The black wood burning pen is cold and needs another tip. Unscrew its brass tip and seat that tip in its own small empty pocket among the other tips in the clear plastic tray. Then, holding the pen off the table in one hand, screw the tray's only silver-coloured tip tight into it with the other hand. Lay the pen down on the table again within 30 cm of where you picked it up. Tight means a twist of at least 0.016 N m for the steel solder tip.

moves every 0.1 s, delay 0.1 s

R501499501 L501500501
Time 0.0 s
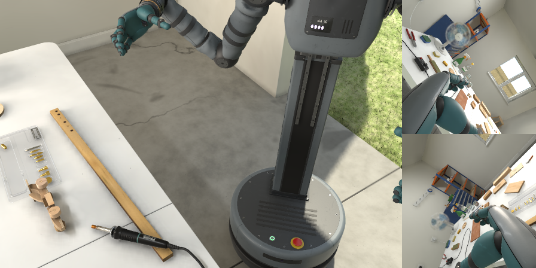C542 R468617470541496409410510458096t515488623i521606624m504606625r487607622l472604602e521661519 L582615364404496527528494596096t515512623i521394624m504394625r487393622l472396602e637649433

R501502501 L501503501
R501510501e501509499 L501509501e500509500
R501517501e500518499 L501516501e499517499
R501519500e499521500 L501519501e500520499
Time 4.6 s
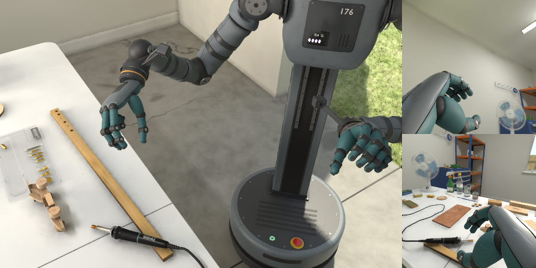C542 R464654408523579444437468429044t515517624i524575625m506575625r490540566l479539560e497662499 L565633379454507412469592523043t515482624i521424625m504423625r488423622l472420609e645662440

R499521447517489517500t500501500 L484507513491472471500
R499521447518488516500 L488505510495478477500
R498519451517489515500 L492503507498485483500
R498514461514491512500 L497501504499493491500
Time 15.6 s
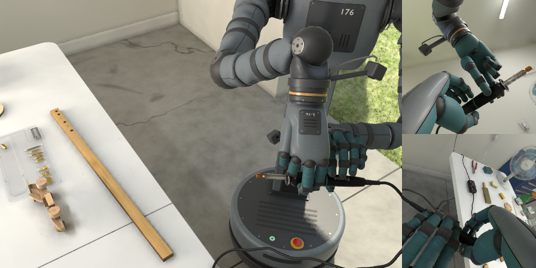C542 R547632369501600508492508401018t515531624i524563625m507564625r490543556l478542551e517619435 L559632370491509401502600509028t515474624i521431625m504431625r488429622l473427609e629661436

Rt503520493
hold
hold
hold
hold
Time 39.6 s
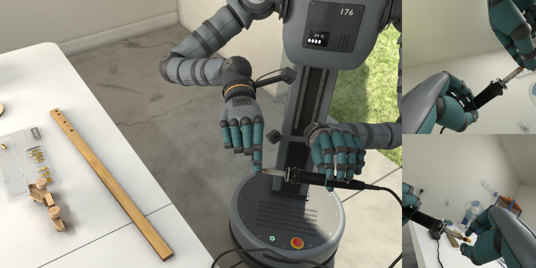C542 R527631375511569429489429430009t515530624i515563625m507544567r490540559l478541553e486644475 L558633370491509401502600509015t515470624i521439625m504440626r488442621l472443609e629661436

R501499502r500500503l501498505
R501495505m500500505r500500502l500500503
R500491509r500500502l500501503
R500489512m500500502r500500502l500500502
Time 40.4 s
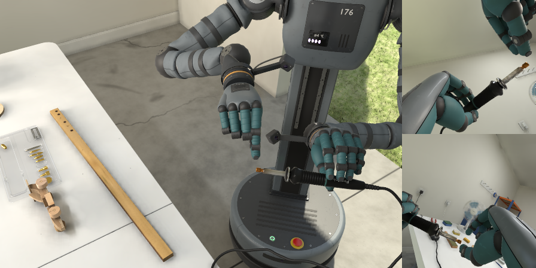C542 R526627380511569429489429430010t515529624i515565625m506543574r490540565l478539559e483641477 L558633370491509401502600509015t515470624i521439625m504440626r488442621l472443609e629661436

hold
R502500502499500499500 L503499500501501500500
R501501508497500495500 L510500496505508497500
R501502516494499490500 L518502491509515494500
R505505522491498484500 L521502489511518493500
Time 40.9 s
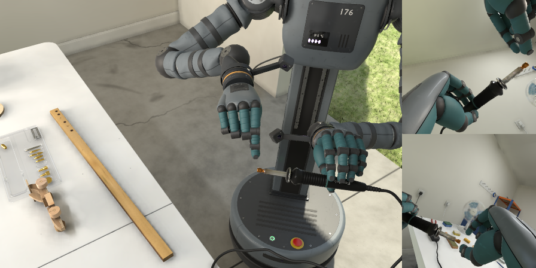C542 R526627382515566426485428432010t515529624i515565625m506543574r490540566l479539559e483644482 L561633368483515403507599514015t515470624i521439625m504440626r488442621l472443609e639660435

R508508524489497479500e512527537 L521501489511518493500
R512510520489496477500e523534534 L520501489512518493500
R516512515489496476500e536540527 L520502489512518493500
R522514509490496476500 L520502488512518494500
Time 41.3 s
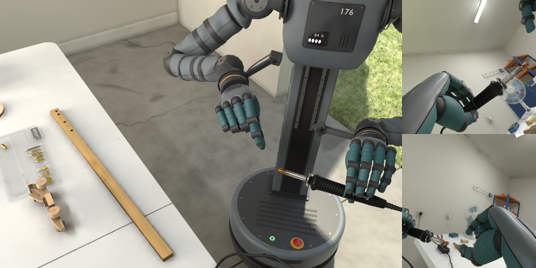C542 R530629390534548419468425442010t515529624i515565625m506543574r490540566l479539559e488653494 L567635364463532413522594526016t515470624i521439625m504440626r488442621l472443609e655652433

R527515503491494476500 L520502488512518494500
R533514496491492476500 L519501488512519493500
R536514491492492477500 L518501489511517494500e519461494
R532512489494493482500 L512500493507510496500
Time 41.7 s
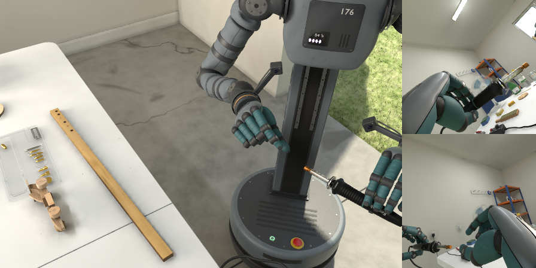C542 R542635391554519418446434448010t515529624i515565625m506543574r490540566l479539559e512670501 L575637359445551434540585533015t515470624i521439625m504440626r488442621l472443609e669636431

R525509491496495487500
R513504496498497493500
R504501500
hold
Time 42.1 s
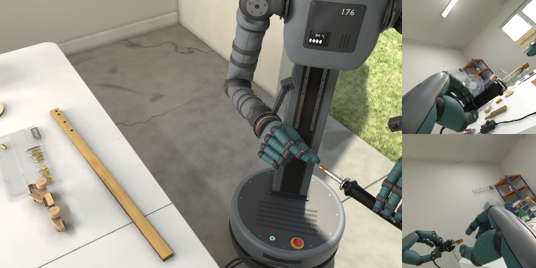C542 R554638387563502422437442448010t515529624i515565625m506543574r490540566l479539559e529675498 L578637357442557442546582535016t515470624i521439625m504440626r488442621l472443609e672629430

hold
hold
hold
R498499501
L499499502
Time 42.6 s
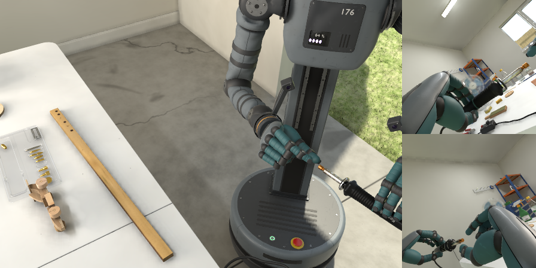C542 R553638387563502422437442448010t515529624i515565625m506543574r490540566l479539559e528675498 L578637357442557442546582535016t515470624i521439625m504440626r488442621l472443609e672629430

R498500501
hold
hold
hold
R502500496500499500500
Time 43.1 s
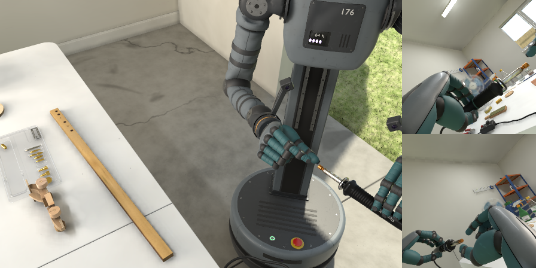C542 R553638387563502422437442448010t515529624i515565625m506543574r490540566l479539559e528675498 L578637357442557442546582535016t515470624i521439625m504440626r488442621l472443609e672629430

R505500490
R506499490
R506499493
R504499497
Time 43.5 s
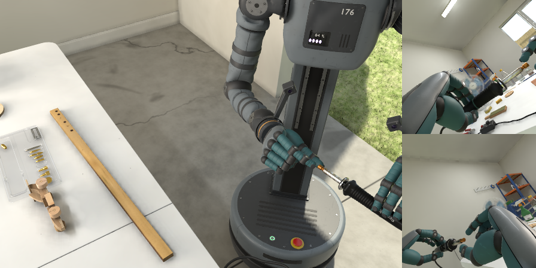C542 R555638383564502423438442447010t515529624i515565625m506543574r490540566l479539559e529675494 L578637357442557442546582535016t515470624i521439625m504440626r488442621l472443609e672629430

hold
L499499501
Rt500502500i500499500 Lt502480494m500506497r500502499
R499500501t500504500i500496500
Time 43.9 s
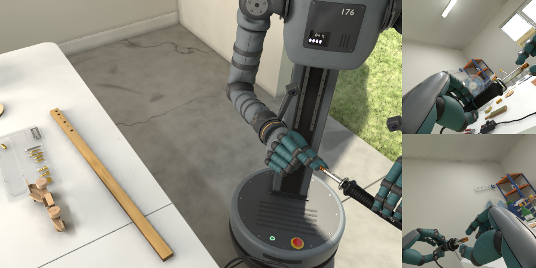C542 R556638382563502423438442447010t515529624i515565625m506543574r490540566l479539559e530675493 L578637357442557442546582535015t515470624i521439625m504440626r488442621l472443609e672629430

hold
Rt500504500i500496500
Rt500504500i500496500
Ri500496500
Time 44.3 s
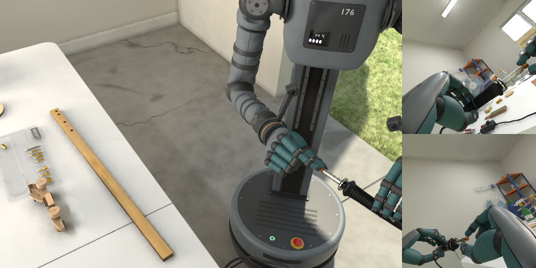C542 R556638382563502423438442447003t515534624i515561625m506543574r490540566l479539559e530675493 L578637357442557442546582535015t515470624i521439625m504440625r488442621l472443609e672629430

Rt500503500i500496500
Rt500504500i501496500
Ri501495500
Rt500500499i500499500
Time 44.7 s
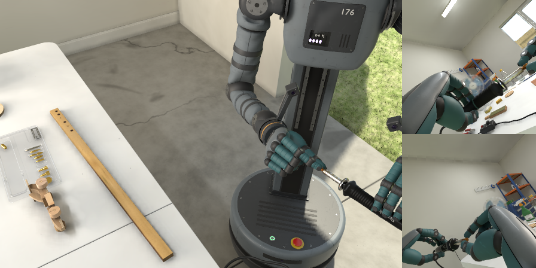C542 R556638382563502423438442447000t515537624i516557626m506543574r490540566l479539559e530675493 L578637357442557442546582535015t515470624i521439625m504440625r488442621l472443609e672629430

Rt501504498i501495498m500500499r500500499l500500499
Rt501508497i501492496m500500497r500500497l500500497
Ri501492497
Rm500500497r500500497
Rm500500497r500500497l501501498
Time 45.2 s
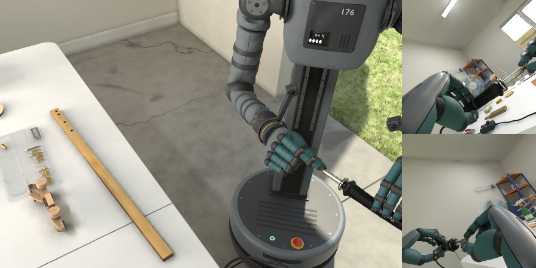C542 R556638382563502423438442447000t515537624i516556625m506543572r490540564l479539557e530675493 L578637357442557442546582535015t515470624i521439625m504440625r488442621l472443609e672629430

Rm500500497l501501498 Lr500501500
Rm500500497r500500497l501501498
R500499501499499500500m500500497r500500497l500500498
R499499501496499504500
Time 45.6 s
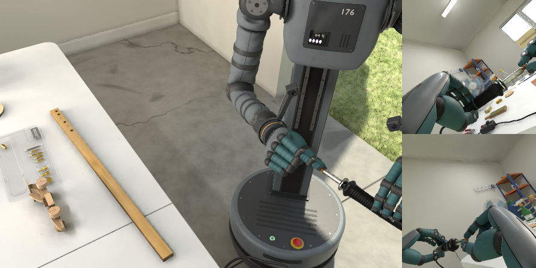C542 R556638382563502423438442447000t515538624i516556625m506543568r490540561l479540555e530675493 L578637357442557442546582535015t515470624i521439625m504440625r488442621l472443609e672629430

R499500501493500509500m500500497r500501497l500500498
R499500501488500514500
R499500501484500519500
R499500501480500524500m500501498r500501499l500501499
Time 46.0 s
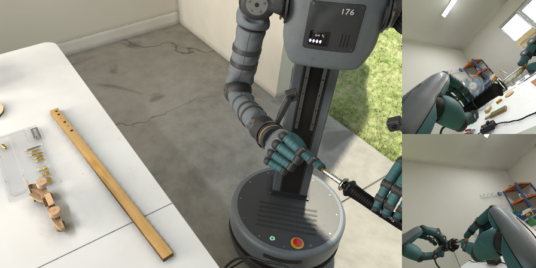C542 R556638382564502423449426456000t515538624i516556625m506544565r490541557l479540552e527675491 L578637357442557442546582535015t515470624i521439625m504440625r488442621l472443609e672629430

R500499502476499528500
R500499502475499530500
R499500501475499530500r499501499l500501499
R499500501475499530500e486490477
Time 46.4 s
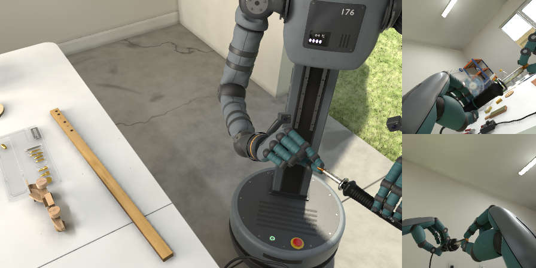C542 R556638382563502423482403483000t515538624i516556625m506545563r490541557l478541551e523673486 L578637357442557442546582535015t515470624i521439625m504440625r488442621l472443609e672629430

R500499502475499530500
R500499502475499530500
R500499502475499530500
R500499501475499530500
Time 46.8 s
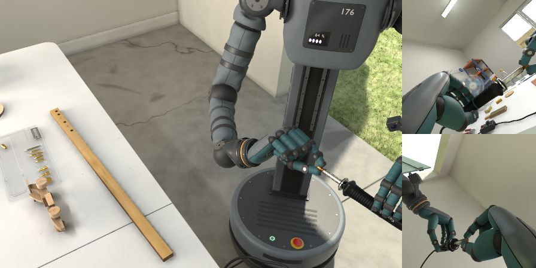C542 R556638382563502423533409525000t515538624i516556625m506545563r490542556l478542551e514666474 L578637357442557442546582535015t515470624i521439625m504440625r488442621l472443609e672629430

R500499501475499530500
R500499502475499530500
R500499502476499530500
R500499501476499530500
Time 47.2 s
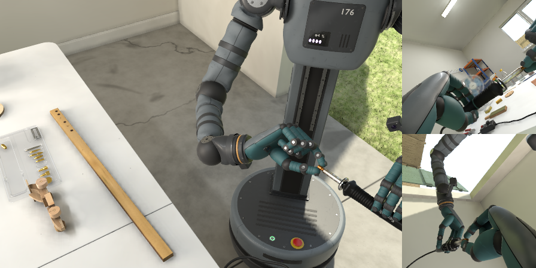C542 R556638382564501423567449554000t515538624i516556625m506545563r490542556l478542551e506659467 L578637357442557442546582535015t515470624i521439625m504440625r488442621l472443609e672629430

R500499501475499530500
R500500502475499530500e489485491
R500499502475499530500
R500499501475500530500
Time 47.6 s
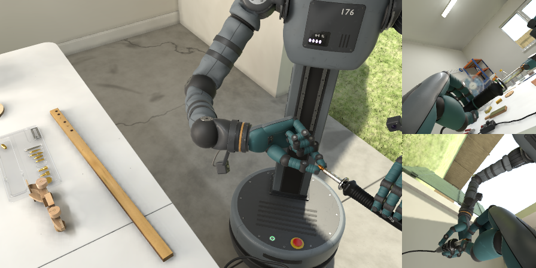C542 R556638382564502423577507564000t515538624i516556625m506545563r490542556l478542551e500652464 L578637357442557442546582535015t515470624i521439625m504440625r488442621l472443609e672629430

R500499501475500530500
R500499501476499530500
R500499501476499530500
R500500501475499530500
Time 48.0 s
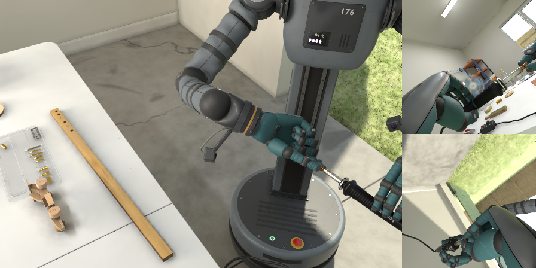C542 R556638382564502423563556554000t515538624i516556625m506545563r490542556l478542551e496647463 L578637357442557442546582535015t515470624i521439625m504440625r488442621l472443609e672629430

R500500501475499529500
R500499502475500529500
R500499501475500530500e496495500
R500500501475500530500
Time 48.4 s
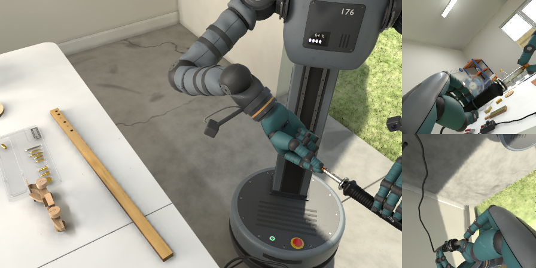C542 R556638382564501423522596519000t515538624i516556625m506545563r490542556l478542551e491642464 L578637357442557442546582535015t515470624i521439625m504440625r488441622l472443609e672629430

R499500501475500530500
R499499501475499530500
R500499501476499530500
R500499501479500526500
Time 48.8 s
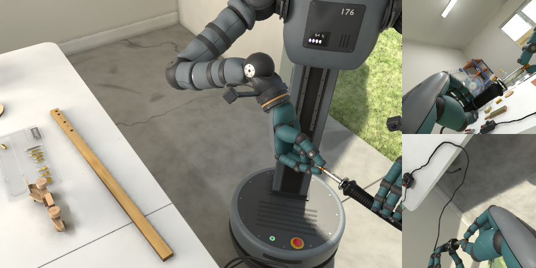C542 R556638382564501423476595482000t515538624i516556625m506545563r490542556l478542551e490642465 L578637357442557442546582535015t515470624i521439625m504440625r488441622l472443609e672629430

R500499501482500521500
R499500501487500516500
R499500501491500511500
R500499501495500505500
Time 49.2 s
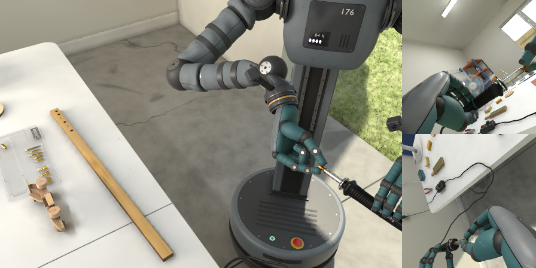C542 R556638382564502423450577460000t515538624i516556625m506545563r490542556l478542551e490643466 L578637357442557442546582535015t515470624i521439625m504440625r488441622l472443609e672629430

R500499501
Lt501480493m501505498
hold
Rt501506498i501495498r500501500
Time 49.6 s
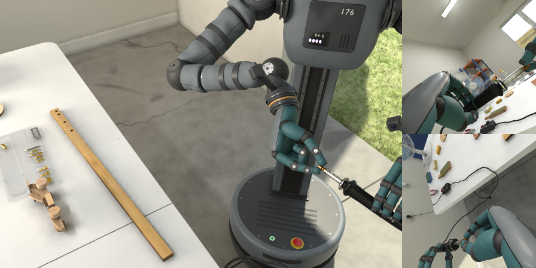C542 R556638382564502423448574458000t515538624i516556625m506545563r490542556l478542551e491643466 L578637357442557442546582535015t515470624i521439625m504440625r488441622l472443609e672629430

Rt500502500i500498500
Rt500499500i500501500r500499500
Rt500498500i500501500r500499500
Rt500498500i500502500
Rt500498500i499502500
Rt500495500i499506500m500500502r500500501l500499501
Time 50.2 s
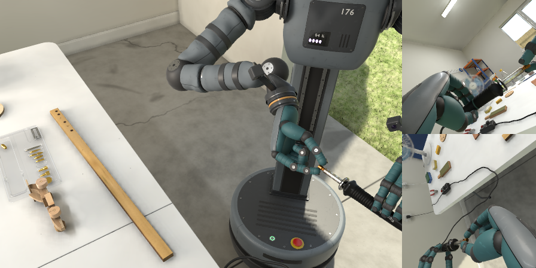C542 R556638382564502423448575458001t515535624i516558625m506545563r490542556l478542551e491643466 L578637357442557442546582535015t515470624i521439625m504440626r488441622l472443609e672629430

Rt500495500m500498504r500499504
Rt500496500i499505500m500499507r500499507l501498505
Rm500500504l501499503
R499500502t500499500m500500503r500500504l501499506
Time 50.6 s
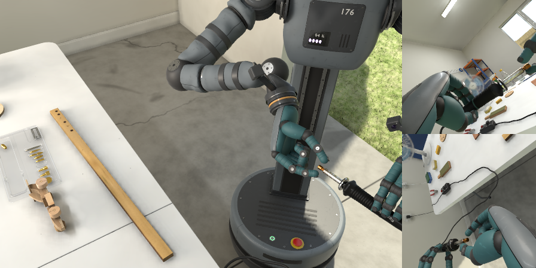C542 R556638382564502423448575458008t515530624i515564625m507543568r490540561l478540554e491643466 L578637357442557442546582535015t515470624i521439625m504440626r488441622l472443609e672629430

R496500505m500500502r500499503
R494499509t500499500r500500502l500499504
R492499511m500500502r500500502
R492500510502501498500m500500502
